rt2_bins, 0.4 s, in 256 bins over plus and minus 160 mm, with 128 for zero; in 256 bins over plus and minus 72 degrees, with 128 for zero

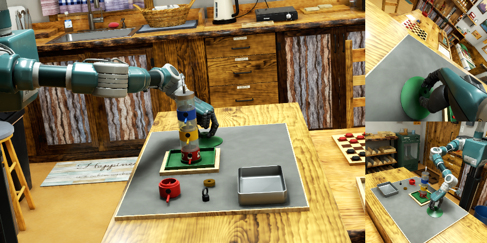R 610 161 44, 0 0 -100, 99 -16 0, 20, tips 15 28 124, 24 64 125, 5 64 125, -10 43 56, -22 42 51. Base. Camera 790 -1610 644, -13 95 -30, 99 11 -10

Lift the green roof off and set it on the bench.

0 128 128 128 128 128 128 192 127 116 131 129 135 130 128 134 129 128 128 128 128 128 128 128 128 128
